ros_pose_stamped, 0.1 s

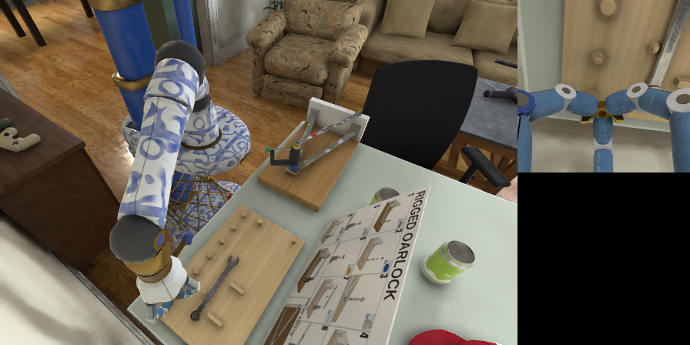R 364 -483 797, 3 -4 -100, 92 -40 4, 10, tips 0 -15 130, 11 4 131, -11 5 131. Base. Camera 605 -554 1407, -32 60 -74, 87 49 2
pose: {position: {x: 0.3637, y: -0.4829, z: 0.7967}, orientation: {x: 0.837, y: 0.547, z: 0.000, w: 0.025}}
gripper: {position: 0.0098}
thumb: {thumb_x: 0.0000, thumb_y: -0.0145, thumb_z: 0.1303}
index: {index_x: 0.0115, index_y: 0.0038, index_z: 0.1306}
middle: {middle_x: -0.0108, middle_y: 0.0055, middle_z: 0.1314}
base: {forward: 0.0000, left: 0.0000, turn_left: 0.000}

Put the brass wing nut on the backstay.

pose: {position: {x: 0.3695, y: -0.4578, z: 0.8406}, orientation: {x: 0.824, y: 0.560, z: 0.001, w: 0.087}}
gripper: {position: 0.0002}
thumb: {thumb_x: 0.0000, thumb_y: -0.0129, thumb_z: 0.1296}
index: {index_x: 0.0055, index_y: 0.0038, index_z: 0.1276}
middle: {middle_x: -0.0032, middle_y: 0.0019, middle_z: 0.1268}
base: {forward: 0.0001, left: 0.0000, turn_left: 0.000}
